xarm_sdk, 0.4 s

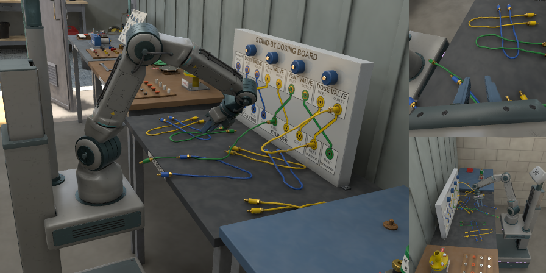R 439 -27 110, -23 63 -74, 94 33 -1, 28. Base. Camera -189 -1175 604, 44 82 -37, 89 -46 4
arm.set_servo_cartesian([439.0, -27.5, 109.5, -179.3, -42.1, 109.0])
arm.set_gripper_position(215)
base.move(0.0, 0.0, 0.0)

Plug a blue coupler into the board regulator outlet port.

arm.set_servo_cartesian([400.3, -25.3, 100.9, -179.5, -42.1, 127.6])
